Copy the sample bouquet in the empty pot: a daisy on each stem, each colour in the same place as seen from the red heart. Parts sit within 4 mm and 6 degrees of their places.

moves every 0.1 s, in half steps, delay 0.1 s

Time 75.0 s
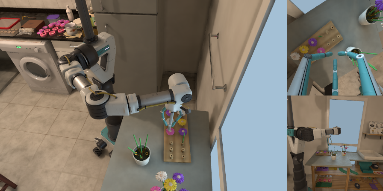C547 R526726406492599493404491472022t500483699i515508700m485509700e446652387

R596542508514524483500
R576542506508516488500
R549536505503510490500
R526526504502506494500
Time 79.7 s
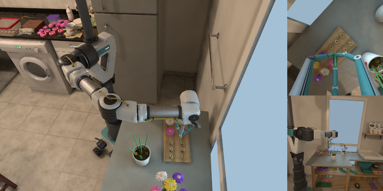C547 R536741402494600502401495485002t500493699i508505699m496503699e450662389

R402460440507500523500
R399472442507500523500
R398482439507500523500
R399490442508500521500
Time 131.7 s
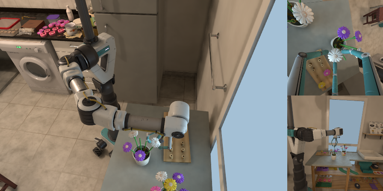C547 R503724380469594510448474581050t500468699i529516699m474515699e436653379

R494506494
R494506494501500503500
R495508496i485490496m513491496
R496510501
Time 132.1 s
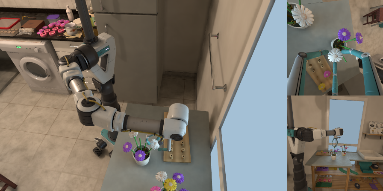C547 R502725378469594510448474581050t500468699i529516699m474515699e435654379

R494512504
R494512506
R494510506
R494510504
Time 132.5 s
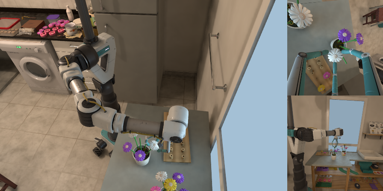C547 R501728378468594511448473581050t500468699i528516699m474514699e435655379

R494512504
R494512504
R494512504
R496510505
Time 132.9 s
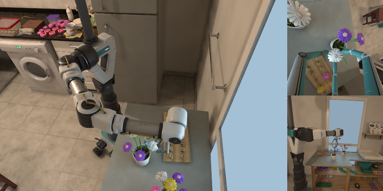C547 R500730379468594511448473581050t500468699i528516699m474514699e434656378

R496510505
R496510505
R494512504
R496510505
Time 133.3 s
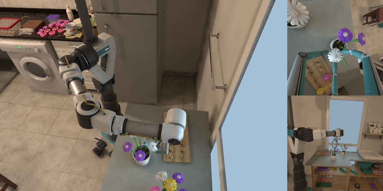C547 R499732379468594511448473581050t500468699i528516699m474514699e434657378

R499496502
R501496503
hold
hold
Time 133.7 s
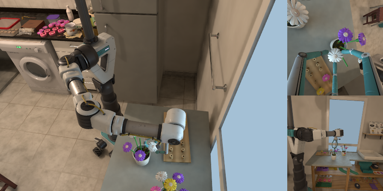C547 R499732379468594511448473581050t500468699i528516699m474514699e433657378

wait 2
Rt500508499i491493498m508494498
R499496502t500502500i498498500m502499500
R501494503t500499500i501500500m499500500
R501492503t500499500i501501500m499501500
R504484501t500498500i501501500m498501500
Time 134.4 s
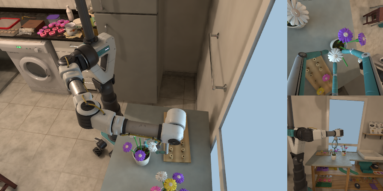C547 R499732379468594511448473581054t500466700i530517700m473515699e434657378

R508474502t500498500i502501500m498501500
R516466509499500497500t500495500i504502500m494503500
R522468522t500496500m495503500
R533480547498500493500m496503500
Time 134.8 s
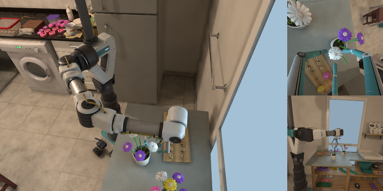C547 R501728379468594511448473581062t500462700i533519700m469518699e435656379

R543498573497500491500
R552516597494500485500
R555530608494500481500
R552542612492500479500
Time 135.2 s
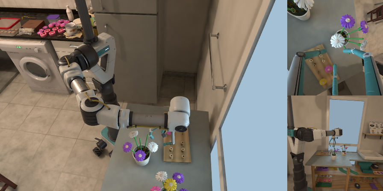C547 R510729393476597508446480582065t500461700i534519700m466519699e439656381

R550548611493500477500
R547556608493500477500
R544562605493500477500
R542570598494502479500
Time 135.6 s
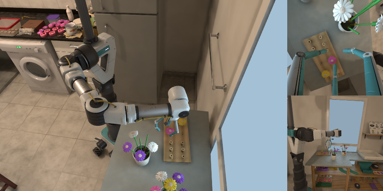C547 R519737409487599504444490582065t500461700i534519700m466520699e442659383

R535574585495502482500
R528572568496500486500
R518566548497500489500
R510550528
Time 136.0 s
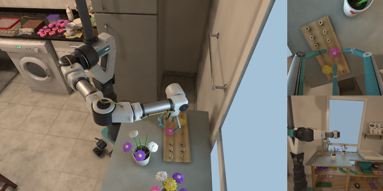C547 R525750423497600501444498583065t500461700i534519700m466520699e446664386

R504536514499500496500
hold
hold
R499500502
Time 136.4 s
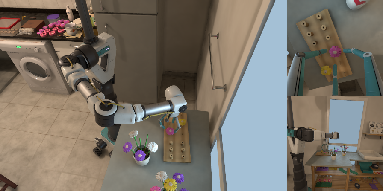C547 R526756425500600500444500583065t500461700i534519700m466520699e447668387

hold
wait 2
R499508502
R499522502
R499540502
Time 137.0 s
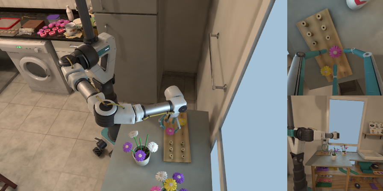C547 R526757425500600500444500583065t500461700i534519700m466520699e447669387

R499550504
R499546504
R499534504
hold
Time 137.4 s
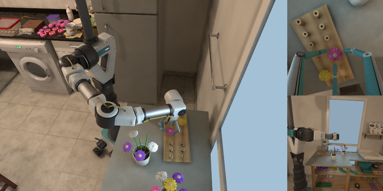C547 R526765425500600500444499583065t500461700i534519700m466520699e448674388

R501506503
hold
Rt500503500i497499500m502499500
Rt500505500i495498500m504498500
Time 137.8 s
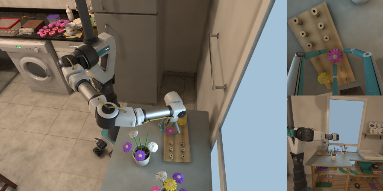C547 R526767425500600500444500583065t500461700i534519700m466520699e448674388

Rt500505500
Rt500505500i496497500m504498500
Rt500505500i496497500m504498500
Rt500505500i496497500m504498500
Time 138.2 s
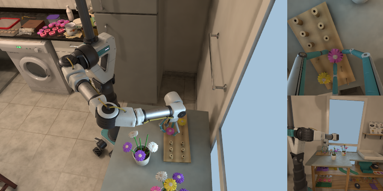C547 R526767425500600500444500583053t500468700i529517700m471517699e448674388

Rt500502499i497498499m502499500
R499498504t500507498i491495497m508495498
Rt500511497i485491496m514491497
Rt500513497i484490496m516490496
Ri484491496
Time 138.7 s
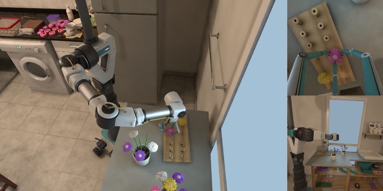C547 R526767425500600500444500583050t500469699i527516699m472516699e448674388

Rm515491496
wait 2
R499486504
R499470504
R497440501498498499500
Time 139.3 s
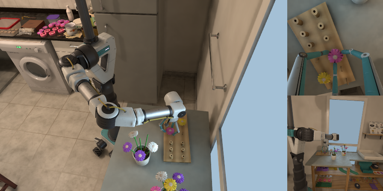C547 R526766425500600500444500583050t500469699i527516699m472516699e448674388

R494416500497494503500e496450492
R481398494493488508500e496434492
R466388487490480511500
R449390481486474517500
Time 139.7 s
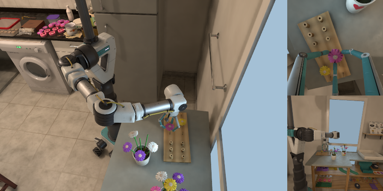C547 R523750424497600497439500579050t500469699i527516699m472516699e447663386

R437396475483468520500
R429404473482466522500
R424412469482466522500
R419422465483468520500
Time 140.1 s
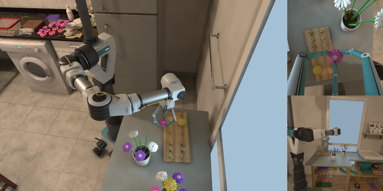C547 R513735419489599487426500567050t500469699i527516699m472516699e445654385

R418432463484472518500
R423450464487478515500i485490496m516492496
R437470469492484512500
R455490477495490509500
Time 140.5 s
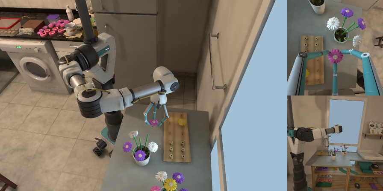C547 R498723410482595475416498554050t500469699i528516699m473517699e436644381

R473504487
R487506496
hold
hold
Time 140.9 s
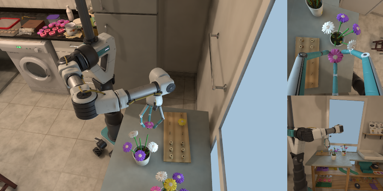C547 R494724408481595474415497552050t500469699i528516699m473517699e434644380

hold
hold
Ri484492496m515490496
hold
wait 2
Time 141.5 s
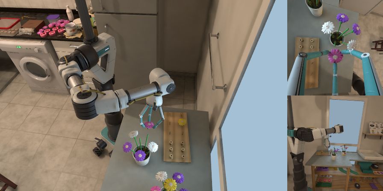C547 R494724408481595474415497552050t500469699i527516699m472516699e434644380

R500498500
R501498496
R501498492498500499500t500511498i485491496m516491495
R499498489
R499498489
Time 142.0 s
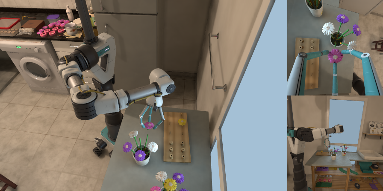C547 R494724407481595474415497552050t500469699i527516699m472516699e433644379

R499498489
R499498489
R499500489497500501500
R499500489
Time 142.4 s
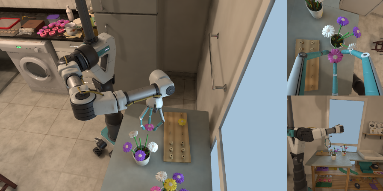C547 R494724404481595474415497552050t500469699i527516699m473516699e432644379

R499502489
R499502489
R499504491
R498504493
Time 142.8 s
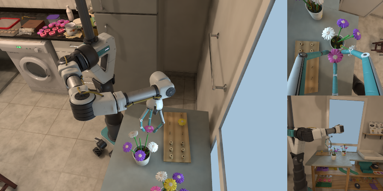C547 R494725402480594473415497552050t500469699i527516699m473516699e432645379

R497506495
R497508497
R497510497
R496512499
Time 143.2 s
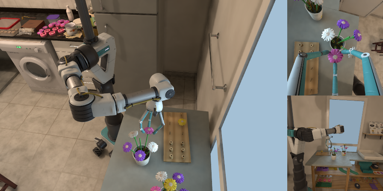C547 R493727400480594473415497552050t500469699i527516699m473516699e431646378

R496512499
R496512499
R498510499
R498510499
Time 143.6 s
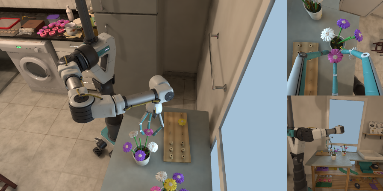C547 R493729399480594473415497552050t500469699i527516699m473516699e430647377

R497510501
R496512499
R496512499
R496512499
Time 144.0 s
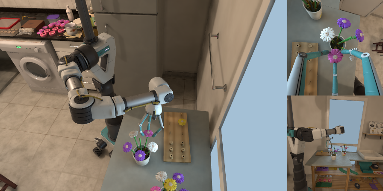C547 R492731399480594473415497552050t500469699i527516699m473516699e430648377

R497510501
R497506501
R499496504
R499496502
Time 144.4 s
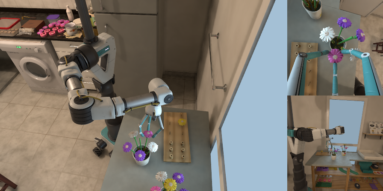C547 R492732398481594473415498552050t500469699i528516699m473516698e430649377

hold
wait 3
Rt500506499i492496498m508496498
R501496504t500499500i500500501m500500501
R501494504i501500500m499500500
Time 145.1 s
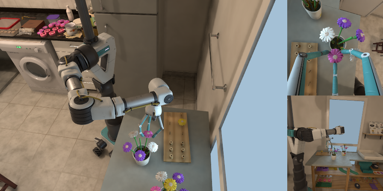C547 R492732398480594473415497552051t500469699i528516699m472517699e430648377

R501492504t500498500i501500500m499500500
R502484507t500498500i501501499m499501499
R504476512t500498500i502501500m498501500
R515470520t500495500i504503500m495503500
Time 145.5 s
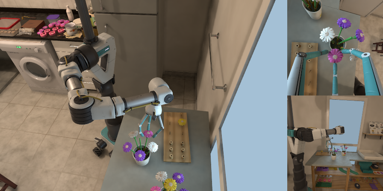C547 R493731399480594473415497552055t500466699i530517699m470517699e430647377

R528472530503498499500t500495500m496502500
R551484544503498497500i503502500m498501500
R569500558506500496500
R585518570509500492500m499500501
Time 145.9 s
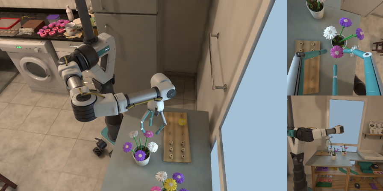C547 R498727404482595474414497551065t500461699i534519699m467520699e437647381

R591530576514500490500
R593536575514500488500
R591542574516500489500
R592546572517500487500
